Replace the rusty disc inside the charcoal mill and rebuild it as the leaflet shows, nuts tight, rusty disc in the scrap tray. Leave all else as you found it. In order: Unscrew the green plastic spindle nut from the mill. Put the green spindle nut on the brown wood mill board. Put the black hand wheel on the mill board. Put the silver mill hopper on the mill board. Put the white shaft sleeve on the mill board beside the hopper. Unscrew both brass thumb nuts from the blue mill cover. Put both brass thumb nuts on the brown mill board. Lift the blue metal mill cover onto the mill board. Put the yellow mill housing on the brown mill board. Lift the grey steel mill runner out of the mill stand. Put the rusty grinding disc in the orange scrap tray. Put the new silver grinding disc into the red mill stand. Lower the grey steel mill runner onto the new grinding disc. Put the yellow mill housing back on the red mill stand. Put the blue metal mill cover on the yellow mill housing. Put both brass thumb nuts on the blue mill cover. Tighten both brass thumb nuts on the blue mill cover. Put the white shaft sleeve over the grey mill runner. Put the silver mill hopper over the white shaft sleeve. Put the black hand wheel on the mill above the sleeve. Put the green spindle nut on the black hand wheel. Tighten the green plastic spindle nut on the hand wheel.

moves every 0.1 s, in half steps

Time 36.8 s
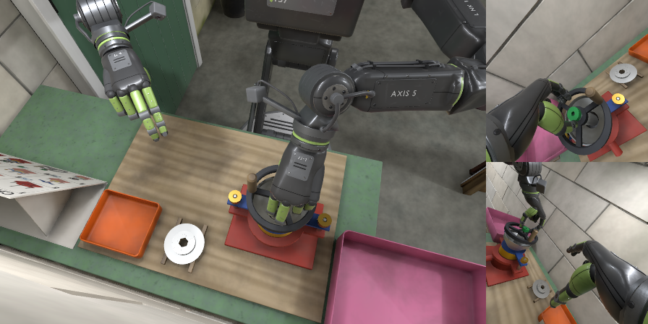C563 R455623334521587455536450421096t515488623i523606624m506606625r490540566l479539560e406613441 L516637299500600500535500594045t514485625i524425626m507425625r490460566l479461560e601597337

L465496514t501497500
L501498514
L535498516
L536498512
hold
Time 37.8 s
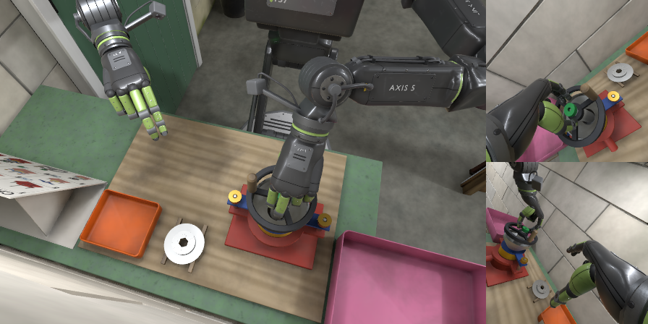C563 R455622334521587455536450421096t515488623i523606624m506606625r490540566l479539560e406613441 L517636302500600500535500594041t515481625i524425626m507425625r490460566l479461560e602597337

L504498502500498500500
L504498502t500494500i500506500m500505500
Lt500495500i500506500m500505500
Lt500495500i500506500m500505500
Lt500494500i500506500m500505500
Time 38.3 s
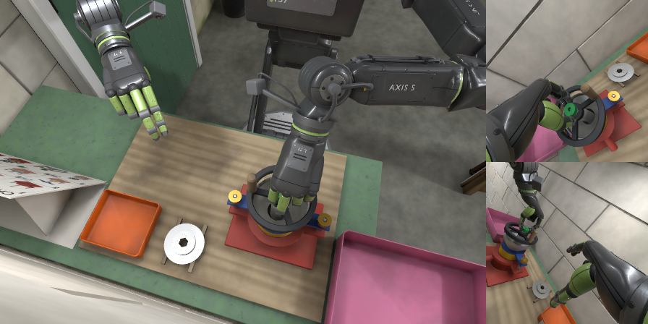C563 R455622334521587455536450421096t515488623i523606624m506606625r490540566l479539560e406613441 L517636302500600500534500594024t515473625i524434626m507434625r490460566l479461560e602597337

Lt500497500i500501500m500505500
Lt500499499m500506500
Lt500495499i499505499m500502499
Lt501489497i499508498m500503498r500500498l500500498
Lt501486497i499509498m499504498r500500497l501500497
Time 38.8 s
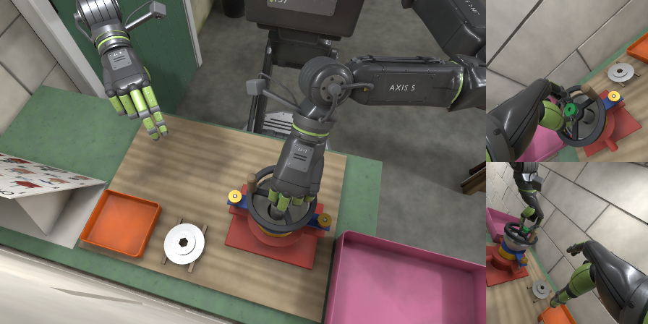C563 R455622334521587455536450421096t515488623i523606624m506606625r490540566l479539560e406613441 L517636302500600500534500594021t515472625i524436626m507436625r490460565l479461559e602597337

L502498502500498500500
L502498502500486500500m500504498r500500497l501499497
L502498500500470500500r500500497
L502496500498452500500t502488497l500500498
L502496502498440500500r500500497l500500498
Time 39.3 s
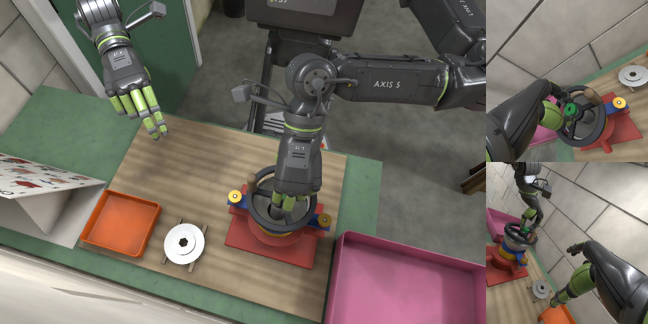C563 R455622334521587455536450421096t515488623i523606624m506606625r490540566l479539560e406613441 L517636302500600500508500600021t514471625i524436626m507436625r490460561l479460555e597597336

L502496502500436500500e442492497
L504496500500438500500t502487497r500500497l500499498
L504494500498446500500t502486496i498509497m499505498r500499497l500499498e448482502
L504494500498458500500t502487497m499504499e464470504
L504494500500478500500t503486496m500505498l500499499
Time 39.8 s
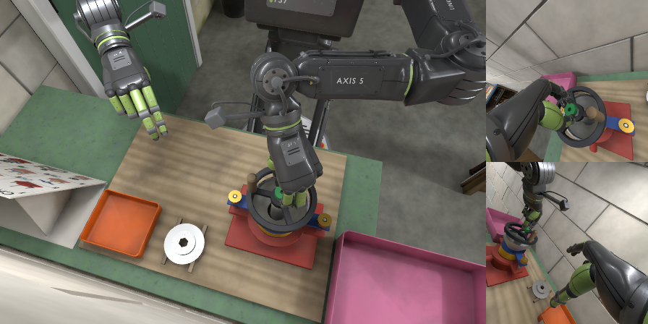C563 R455623334521587455536450421096t515488623i523606624m506606625r490540566l479539560e406614441 L517636302500600500461500592020t514472625i524436626m506437625r490459557l479459552e584592336

Lt503484495i499509497r499499499l500499499
Lt503485496
Lt502488497i499508498m500503499r499499499
L502496502t502487497r500498499
L502484502t502485496i498508498m500504499e498480502
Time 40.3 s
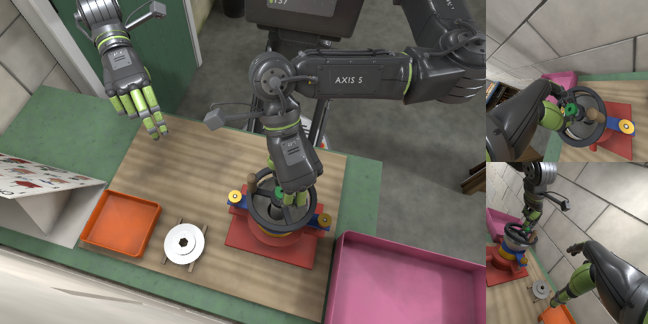C563 R455622334521587455536450421096t515488623i523606624m506606625r490540566l479539560e406614440 L517635302500600500460500592021t515472625i525436626m506437625r490457556l478458551e583592336

L504470502t502487497i498508498m500503499e500462504
L510462510e506452506
L517462519500504500500t502488497e516456507
L521472523500516500500e530474503
L521488527500528500500e542488502
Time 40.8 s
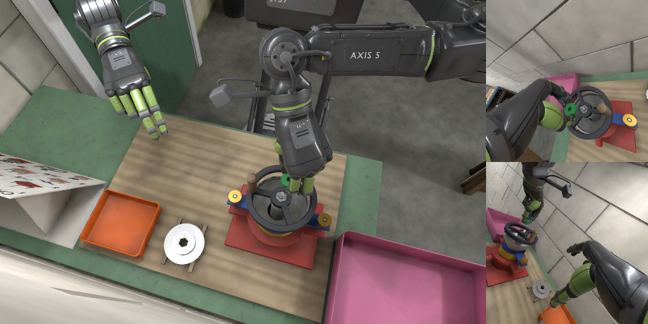C563 R455622334521587455536450421096t515488623i523606624m506606625r490540566l479539560e406613441 L520627306500600500468500595021t515471625i524435626m507436625r490457556l478458551e587582337

L527496533500534500500
L534498542502538500500
L536498546502540500500
L538498546500538500500
L536498546500538500500
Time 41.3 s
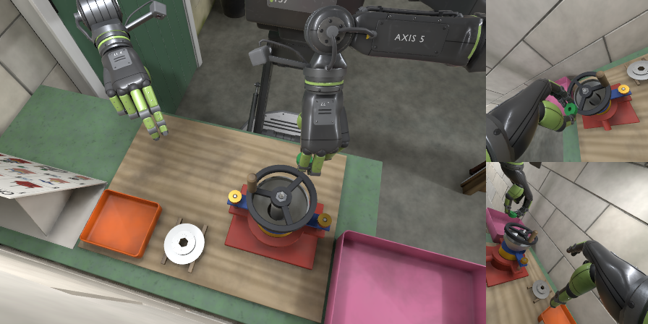C563 R455622334521587455536450421096t515488623i523606624m506606625r490540566l479539560e406614441 L529627317500600499502501600021t515471625i524435626m507436625r490457556l478458551e604582339

L536500546502538500500
L534502544502538500500
L534504542500538500500
L532506539500538500500
L530508537502538500500
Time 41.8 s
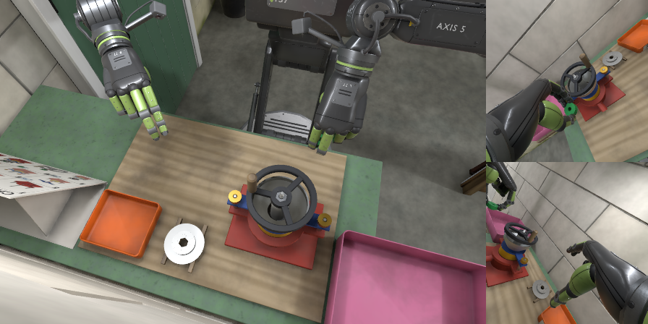C563 R455622334521587455536450421096t515488623i523606624m506606625r490540566l479539560e406614441 L537629328500600499538501593021t515471625i524435626m507436625r490457556l478458551e621585344

L528510535502538500500
L528512535502538500500
L527516533500538500500
L525516531500538500500
L523518531502540500500
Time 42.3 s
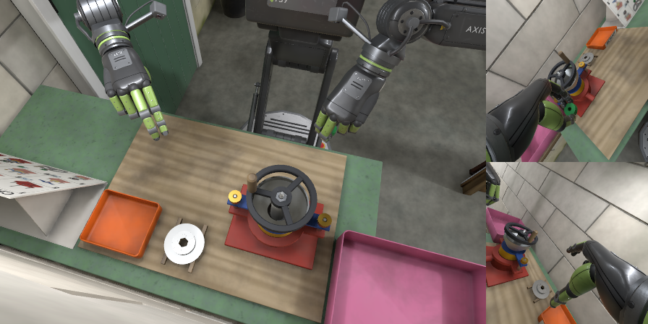C563 R456622334521587455536450421096t515488623i523606624m506606625r490540566l479539560e406614441 L543633336500600499568500573021t515471625i524435626m507436625r490457556l478458551e636591351

L523524529502538500500
L527538533500538500500
L530554539500538500500
L530576539502536500500
L525594533502532500500
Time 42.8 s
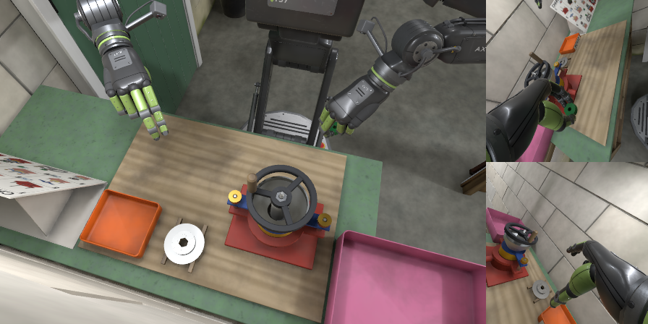C563 R456622334521587455536450421096t515488623i523606624m506606625r490540566l479539560e406614441 L550648345500600500589500546021t515471625i524435626m507436625r490457556l478458551e647598361

L517604523500530502500
L509606514500528502500e506530510
L504604506500526500500
L502600502500524500500t503486496i498510497m499505498
L502586502500520500500t503484496i498511497
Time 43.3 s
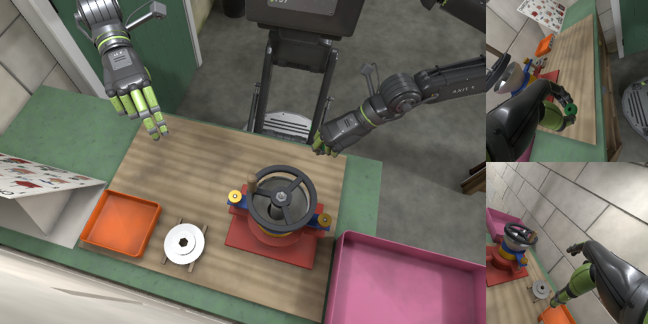C563 R455622334521587455536450421096t515488623i523606624m506606625r490540566l479539560e406614441 L552677347500600500597500523020t515471625i524435626m506437625r490457556l478458551e648608363

L502566504500516502500m500506498
L500546504500510502500
L500532502t503489497i499509497m500503499
L500524502t502488497
L502520500
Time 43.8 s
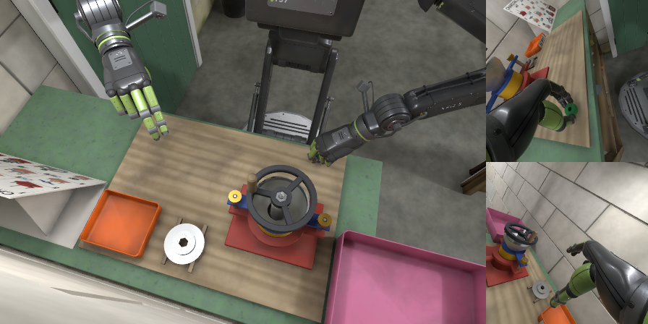C563 R456622334521587455536450421096t515488623i523606624m506606625r490540566l479539560e406614441 L552688348500600500599500517020t515472625i524436626m506437625r490457556l478458551e646613361

L502512502
hold
hold
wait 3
L500500500
L500502500
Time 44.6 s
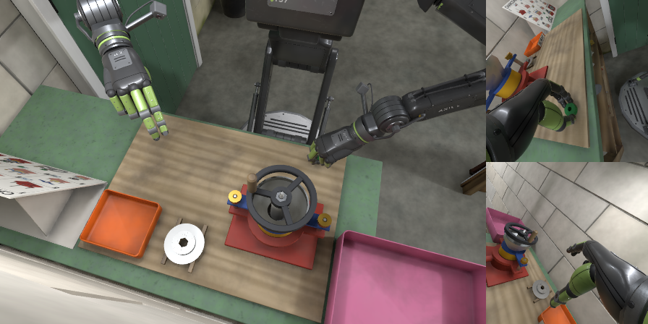C563 R456622334521587455536450421096t515488623i523606624m506606625r490540566l479539560e406614441 L552689347500600500599500517020t515471625i524436626m506437625r490457556l478458551e646614361

L502498502
L502498502
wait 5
Lt501494499i499504499m500501500
Lt500501500i500499500m500499500
Lt500502500i500498500m500498500
Lt500504500i500496500m500496500
Lt500511500i500489500m500488500r500502502l500501502
